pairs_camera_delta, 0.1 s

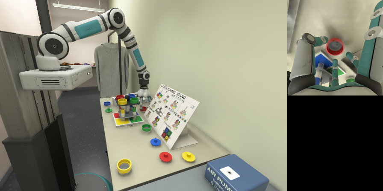R -3 86 1071, -3 95 32, 33 31 -89, 69, tips 0 -43 146, 113 -37 129, 25 35 146, -25 35 147, -113 -37 129. Base. Camera 473, 2 -95 -32

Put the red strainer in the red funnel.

position x=+0 y=+11 z=+5 rotation rx=+0.2 ry=+0.1 rz=-0.4 grip=-3 thumb thumb_x=+0 thumb_y=+2 thumb_z=+0 index index_x=-1 index_y=+0 index_z=+0 middle middle_x=-1 middle_y=-2 middle_z=+0 ring ring_x=+1 ring_y=-2 ring_z=+0 little little_x=+0 little_y=+0 little_z=+0 | base forward=+0 left=+0 turn_left=+0.0
